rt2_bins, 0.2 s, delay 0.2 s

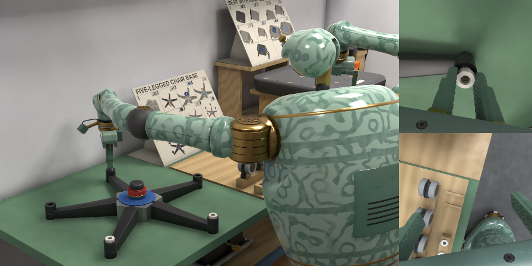R 477 -330 274, 18 -14 -97, -64 -77 0, 110. L 670 434 67, 0 0 -100, 97 -23 1, 22. Base. Camera -994 944 758, 84 -43 -32, -45 -89 0

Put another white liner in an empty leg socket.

0 128 128 128 128 128 128 0 128 127 126 128 128 128 255 128 128 128
